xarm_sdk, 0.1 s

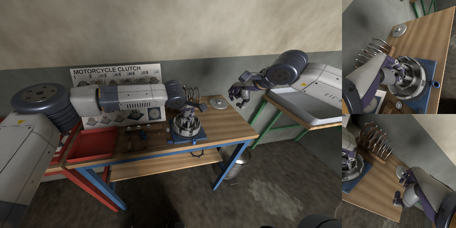R 510 -371 993, 0 0 -100, 100 0 0, 15, tips 17 26 106, 18 68 108, 6 43 74, -9 40 66, -21 39 59. L 535 -166 903, 0 0 -100, -73 69 0, 2, tips 8 -34 126, 26 -58 127, 7 -44 70, -10 -41 61, -22 -41 56. Base. Camera 133 -15 1307, 75 -13 -65, -18 -98 0
right.set_servo_cartesian([510.0, -371.4, 993.5, 179.9, 0.0, 90.1])
right.set_gripper_position(133)
right.move_thumb(16.7, 25.7, 106.1)
right.move_index(17.6, 68.2, 108.3)
right.move_middle(6.1, 43.3, 74.0)
right.move_ring(-9.5, 39.9, 65.9)
right.move_little(-20.9, 39.0, 59.3)
left.set_servo_cartesian([534.9, -166.1, 903.3, 179.9, 0.0, -133.3])
left.set_gripper_position(18)
left.move_thumb(7.9, -34.3, 125.8)
left.move_index(26.2, -58.0, 126.9)
left.move_middle(6.6, -44.5, 69.8)
left.move_ring(-10.0, -41.1, 61.2)
left.move_little(-21.8, -40.7, 55.6)
base.move(0.0, 0.0, 0.0)

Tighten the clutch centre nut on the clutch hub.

right.set_servo_cartesian([510.1, -371.5, 993.3, 179.9, 0.0, 90.1])
right.move_thumb(17.1, 25.4, 106.5)
right.move_middle(6.2, 43.3, 74.1)
right.move_ring(-9.5, 39.9, 65.4)
right.move_little(-20.7, 39.0, 59.3)
left.set_servo_cartesian([534.2, -166.6, 902.5, 179.9, 0.0, -133.6])
left.set_gripper_position(17)
left.move_thumb(0.4, -33.3, 124.7)
left.move_index(29.6, -58.8, 125.7)
left.move_middle(6.6, -44.5, 69.0)
left.move_ring(-10.1, -41.5, 60.9)
left.move_little(-21.1, -40.8, 54.8)
